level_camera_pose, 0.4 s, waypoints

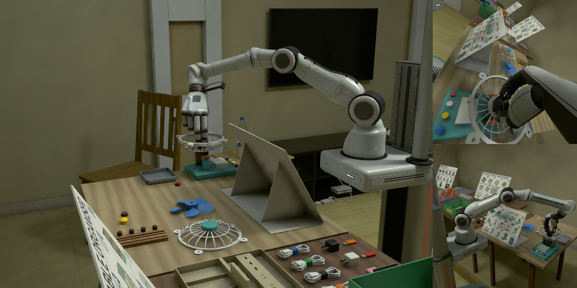R -68 468 1855, 1 100 0, -4 0 -100, 42, tips 21 32 177, 33 95 177, 9 95 178, -14 61 79, -31 60 72. Base. Camera 631, 0 26 97, 100 1 0
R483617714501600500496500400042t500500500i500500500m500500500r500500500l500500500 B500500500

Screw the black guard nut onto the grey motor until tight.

R483618713500600499496499400027t500514497i499495499m500491497l501499500
